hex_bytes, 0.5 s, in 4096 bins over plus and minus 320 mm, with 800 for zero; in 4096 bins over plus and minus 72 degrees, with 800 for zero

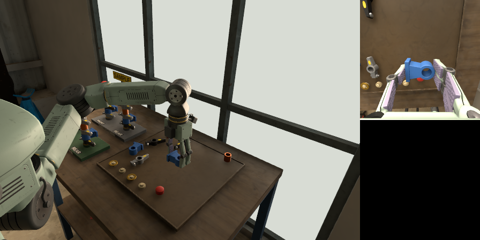R 2 506 670, 0 100 0, 69 -1 -72, 61. Base. Camera 1443, 1 47 88, 100 -2 0

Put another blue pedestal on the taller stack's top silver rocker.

6EA4F56628137F5B29932800800800
